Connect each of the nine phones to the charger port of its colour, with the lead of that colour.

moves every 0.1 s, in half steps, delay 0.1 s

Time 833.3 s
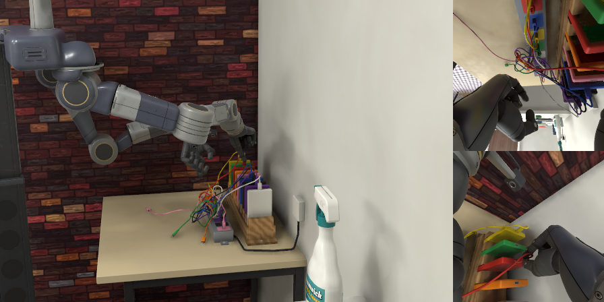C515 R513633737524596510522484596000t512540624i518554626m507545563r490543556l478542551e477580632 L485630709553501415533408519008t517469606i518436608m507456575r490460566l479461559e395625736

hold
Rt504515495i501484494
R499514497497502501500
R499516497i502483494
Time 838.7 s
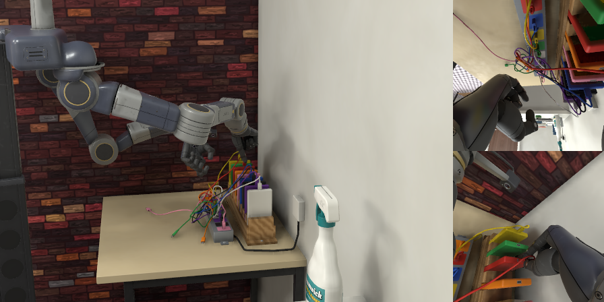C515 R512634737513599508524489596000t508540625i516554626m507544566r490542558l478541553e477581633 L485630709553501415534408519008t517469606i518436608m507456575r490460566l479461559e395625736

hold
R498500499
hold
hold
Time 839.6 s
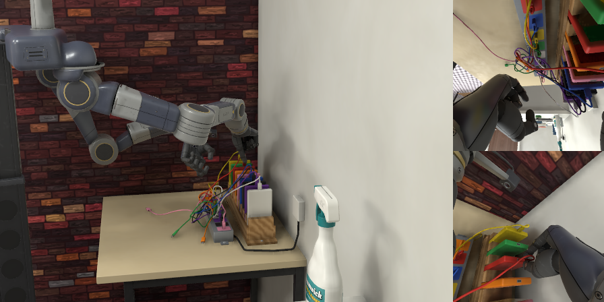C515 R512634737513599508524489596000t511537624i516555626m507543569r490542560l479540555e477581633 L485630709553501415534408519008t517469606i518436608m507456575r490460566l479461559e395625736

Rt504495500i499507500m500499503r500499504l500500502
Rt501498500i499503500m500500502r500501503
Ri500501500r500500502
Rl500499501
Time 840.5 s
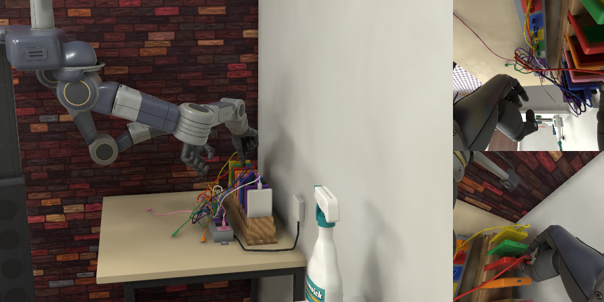C515 R512634737513599508524489596005t515532624i516561625m507544574r490540566l479539559e477581633 L485630709553501415534408519008t517469606i518436608m507456575r490460566l479461559e395625736

R498498499501486498500
R498500499502474496500
R496502498504470497500
R496502498503468499500
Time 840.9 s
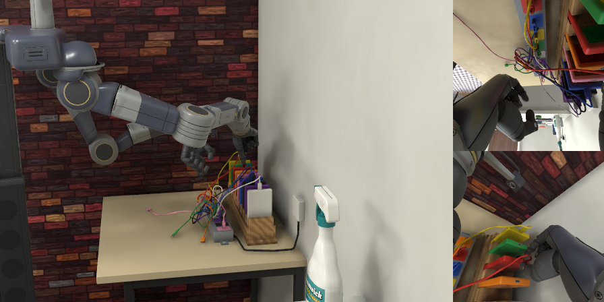C515 R513634737514598511512487599005t515532624i516561625m507544574r490540566l479539560e476582633 L485630709553501415534408519008t517469606i518436608m507456575r490460566l479461559e395625736

R499500497501468498500
R498502499502470496500
R498502499502470496500e499500521
R499500497501472498500
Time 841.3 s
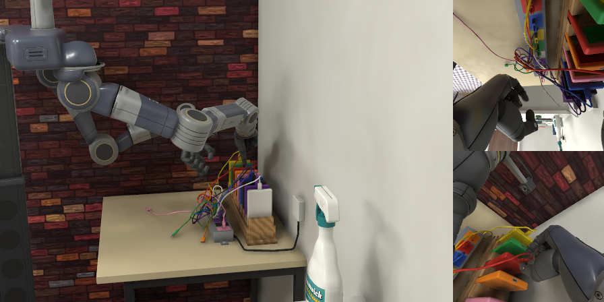C515 R512635737512598515488486598005t515532624i516561625m507544574r490540566l479539560e475586635 L485630709553501415534408519008t517469606i518436608m507456575r490460566l479461559e395625736

R499498497501482498500
hold
hold
hold
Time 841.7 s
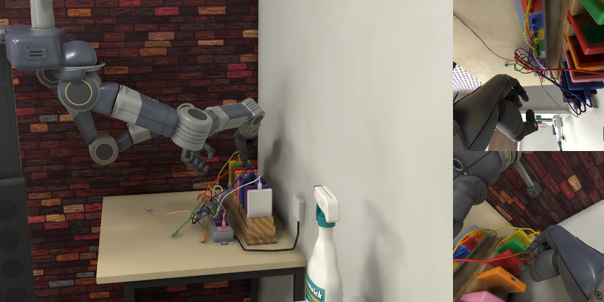C515 R513635737511598517478486596005t515532624i516561625m507544574r490540566l479539560e475585638 L485630709553501415534408519008t517469606i518436608m507456575r490460566l479461559e395625736

R499498497t500505500i500497500
R501500498
Rt500505500i500497500
Rt500505500i501496501
Rt500504500
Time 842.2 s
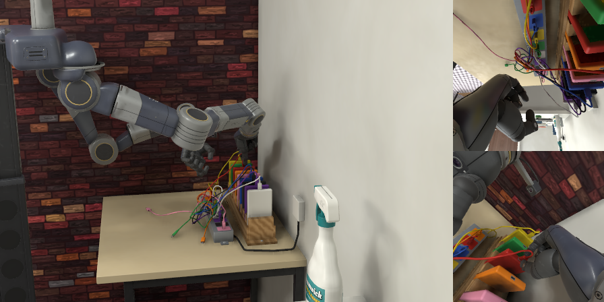C515 R513635737511598517478486596000t515537624i516558625m507544574r490540566l479539560e475585638 L485630709553501415534408519008t517469606i518436608m507456575r490460566l479461559e395625736

Ri501495500
Rt500503499i500496498
Rt501508497i501492496m500500498r500500498l500500498
Rt501512495i502489495m500500497r500500497
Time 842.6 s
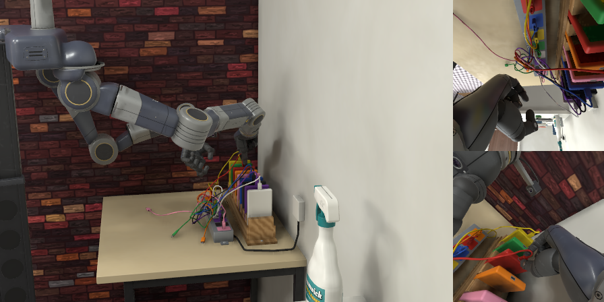C515 R513635737511598517478486596000t515538625i516556626m507544574r490540566l479539560e475585638 L485630709553501415534408519008t517469606i518436608m507456575r490460566l479461559e395625736

Rm500500497l501500497
Rm500500497r500500497
Rm500500497r500500497l501500498
Rt501512496i502487495m500500497l500500498
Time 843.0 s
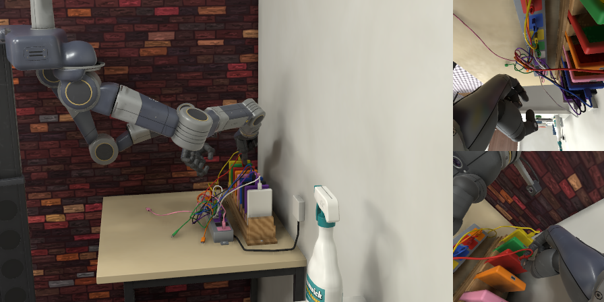C515 R513635737511598517478486596000t516540624i517556625m507544570r490540562l479539557e475585638 L485630709553501415534408519008t517469606i518436608m507456575r490460566l479461559e395625736

R498498499500498500500t501516494i502483493m500500497r500500497l500500498
R498500499499496502500t501517494i502482493m500500497l500500498
R500502500497496505500t502517493m500500497r500501497l500501498
R501502503496496509500m500500497l500501498
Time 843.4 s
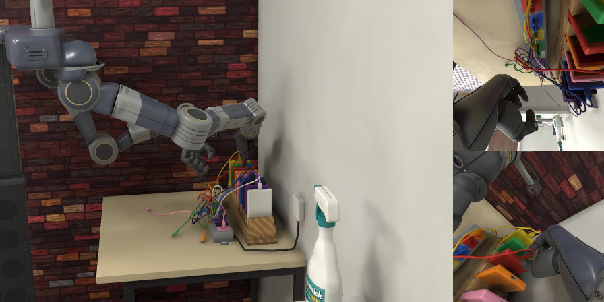C515 R513635736510598517476486596000t515540624i516556625m507544566r490540559l479540554e475585639 L485630709553501415534408519008t517469606i518436608m507456575r490460566l479461559e395625736

R501504503493496510500m500500497l500501498
R501504503494494508500m500501498r499501499
R499504502497496505500
hold
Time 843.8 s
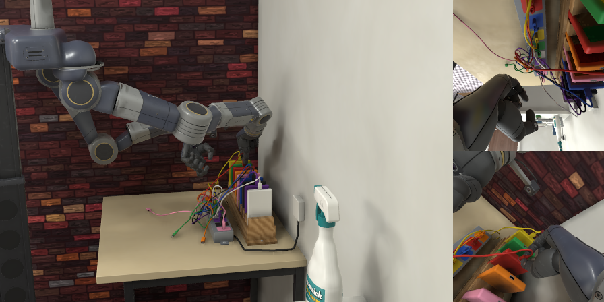C515 R514636737503599513474488596000t515540624i516556625m507545563r490541557l479541552e475583645 L485630709553501415534408519008t517469606i518436608m507456575r490460566l479461559e395625736

Rr500501499l500501499
hold
Rt503520492i504479491r500501499
Rt503524489i505476488r500501499
R496506500i505475488
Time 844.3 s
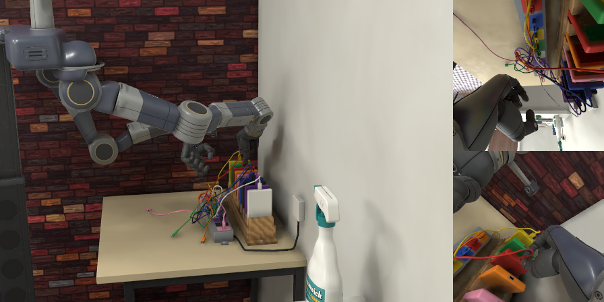C515 R514636737502599514474487596000t515540624i516556625m507545563r490542556l478542551e475583646 L485630709553501415534408519008t517469606i518436608m507456575r490460566l479461559e395625736

R494508499
R495508497500502500500r500501500
R495510496502504501500
hold
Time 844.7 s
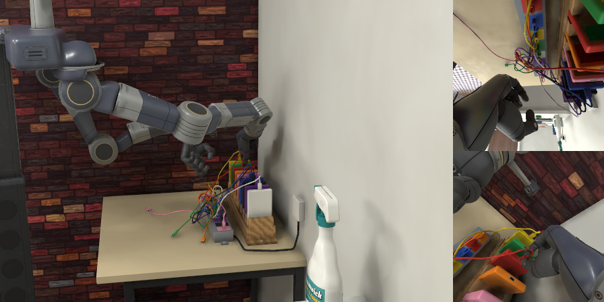C515 R513636737502599514475487596000t515540624i516555625m507545563r490543556l478542551e475583646 L485630709553501415533408519008t517469606i518436608m507456575r490460566l479461559e395625736

R497512496502502501500
hold
R497512496
hold
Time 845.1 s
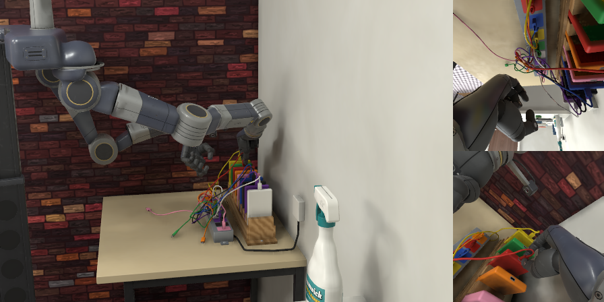C515 R513636737502599516476485596000t515541623i516555625m507545563r490543556l478542551e475584644 L485630709553501415533408519008t517469606i518436608m507456575r490460566l479461559e395625736

hold
hold
hold
hold
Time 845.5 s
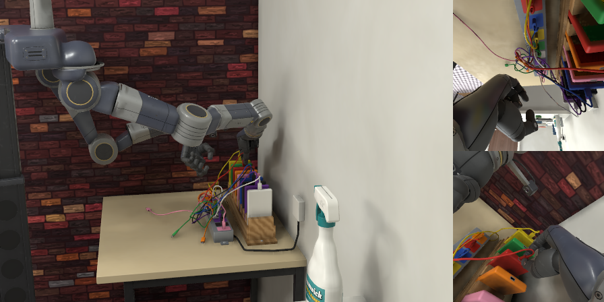C515 R514636737502599516476485596000t515541623i516555625m507545563r490543556l478542551e475584644 L485630709553501415533408519008t517469606i518436608m507456575r490460566l479461559e395625736

hold
hold
R495512497
R494512499
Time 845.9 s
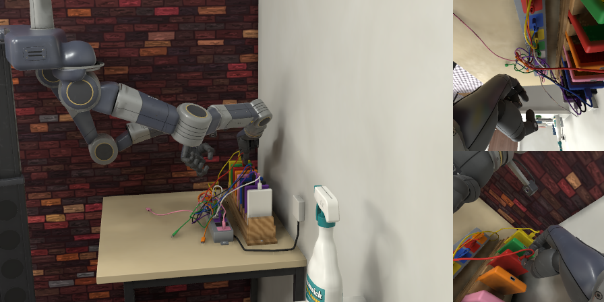C515 R514636737502599516476485596000t515541623i516555625m507545563r490543556l478542551e475584644 L485630709553501415533408519008t517469606i518436608m507456575r490460566l479461559e395625736

hold
R494512499
R494514499t505524489
hold
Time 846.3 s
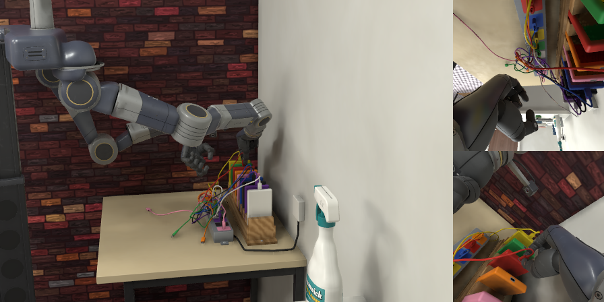C515 R513636737502599516476485596000t515541623i516556625m507545563r490543556l478542551e475584644 L485630709553501415533408519008t517469606i518436608m507456575r490460566l479461559e395625736

R494514499
hold
hold
R494514499496504500500t505525489i505474487
